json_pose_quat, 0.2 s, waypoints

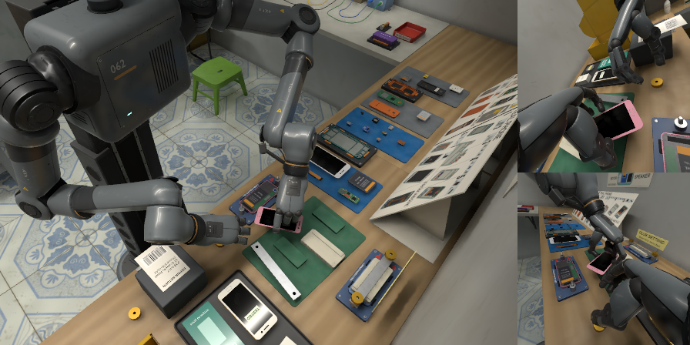R 369 -67 77, -25 41 -88, 86 52 0, 43, tips 17 17 123, 26 77 124, 6 77 124, -15 77 121. L 469 36 64, -5 -4 -100, -46 89 -1, 31, tips 17 -14 110, 27 -79 111, 6 -45 64, -14 -42 57. Base. Camera 682 -430 819, -35 57 -75, 84 54 2
{"right": {"position": [0.369, -0.067, 0.077], "rotation": [0.214, -0.477, -0.844, -0.121], "gripper": 0.043, "thumb": [0.017, 0.017, 0.123], "index": [0.026, 0.077, 0.124], "middle": [0.006, 0.077, 0.124], "ring": [-0.015, 0.077, 0.121]}, "left": {"position": [0.469, 0.036, 0.064], "rotation": [0.030, 0.235, -0.971, 0.011], "gripper": 0.031, "thumb": [0.017, -0.014, 0.110], "index": [0.027, -0.079, 0.111], "middle": [0.006, -0.045, 0.064], "ring": [-0.014, -0.042, 0.057]}, "base": [0.000, 0.000, 0.000]}

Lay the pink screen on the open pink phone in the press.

{"right": {"gripper": 0.044, "middle": [0.006, 0.078, 0.124], "ring": [-0.016, 0.077, 0.121]}, "left": {"position": [0.442, 0.053, 0.066], "rotation": [0.028, 0.364, -0.931, 0.017], "gripper": 0.016, "thumb": [0.017, -0.024, 0.108], "index": [0.026, -0.070, 0.109], "middle": [0.006, -0.044, 0.064], "ring": [-0.013, -0.042, 0.057]}}
